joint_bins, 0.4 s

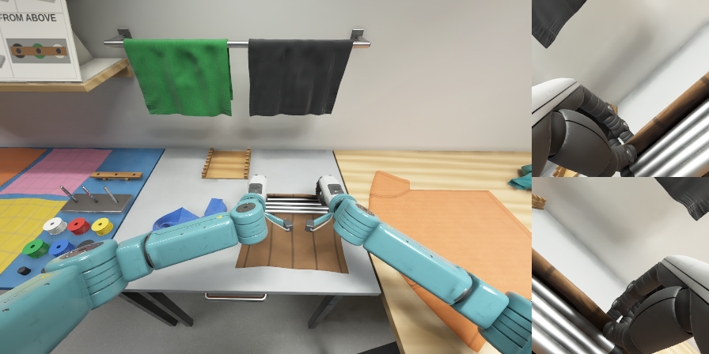R joints 39 35 -52 109 -10 -63 64, 590 -169 798, 44 -1 -90, 90 0 44, 0, tips 16 42 123, 21 55 125, 4 53 123. L joints 57 15 -76 95 -13 -76 78, 592 18 798, 44 0 -90, -90 1 -44, 0, tips 15 -43 122, 21 -56 125, 4 -55 124. Torso joints 233. Base. Head 0 45. Camera 181 0 1289, 71 0 -71, 0 -100 0

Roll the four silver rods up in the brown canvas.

114 132 126 138 100 132 144 0 128 128 128 128 128 128 128 128 128 119 131 121 138 104 123 138 0 128 128 128 128 128 128 128 128 128 128 128 128 128 128 128
